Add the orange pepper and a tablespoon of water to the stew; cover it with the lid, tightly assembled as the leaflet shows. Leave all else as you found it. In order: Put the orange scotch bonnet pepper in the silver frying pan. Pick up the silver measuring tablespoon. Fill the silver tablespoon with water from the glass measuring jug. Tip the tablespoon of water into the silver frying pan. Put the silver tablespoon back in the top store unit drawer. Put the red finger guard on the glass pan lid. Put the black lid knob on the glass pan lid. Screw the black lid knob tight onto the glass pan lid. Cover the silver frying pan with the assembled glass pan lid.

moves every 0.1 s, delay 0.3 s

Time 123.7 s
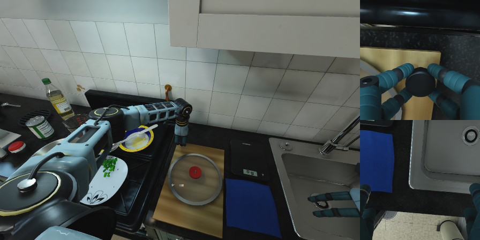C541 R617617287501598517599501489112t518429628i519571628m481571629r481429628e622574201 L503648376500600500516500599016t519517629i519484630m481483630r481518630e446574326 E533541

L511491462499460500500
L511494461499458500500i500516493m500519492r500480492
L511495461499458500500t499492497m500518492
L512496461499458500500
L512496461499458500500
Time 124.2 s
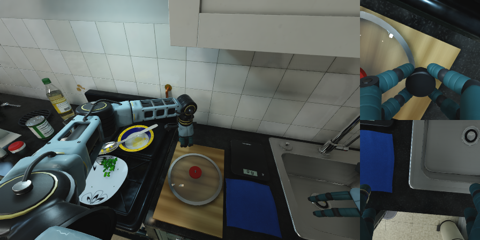C541 R617617287501598517599501489112t518429628i519571628m481571629r481429628e622573201 L508638362500600501472499596015t519516629i519485630m481484630r481518630e440570326 E533541

L512496461499458500500
L512497460499460500500
L512500459499464500500
L511504462499472500500
L509506468
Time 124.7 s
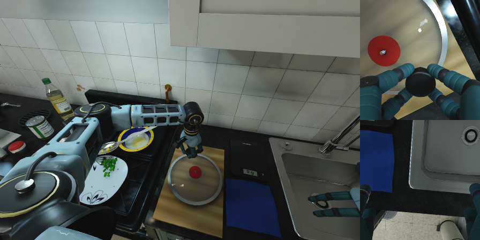C541 R617617287501598517599501489112t518429628i519571628m481571629r481429628e622574201 L513636348500600501427499568015t519517629i519485630m481484630r481518630e439572326 E533541

L506506477
hold
L500502494t500495499i500510497m500512496r500486495
hold
L499500499
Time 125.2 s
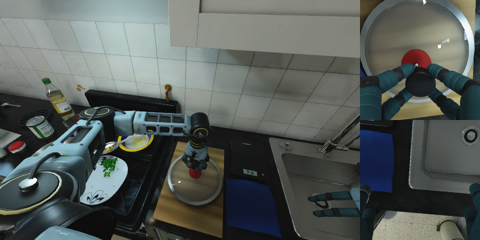C541 R617617287501598517599501489112t518429628i519571628m481571629r481429628e622574202 L517638334500600500407500538015t519517629i519485630m481484630r481518630e442575325 E533541

Lr501487495
Re499497502 L500500500t500496499i501509497m501511496r501488496
L501502500i501508497
L501505500m501510496r501489496
L501509499t499497499i501507497r501489496
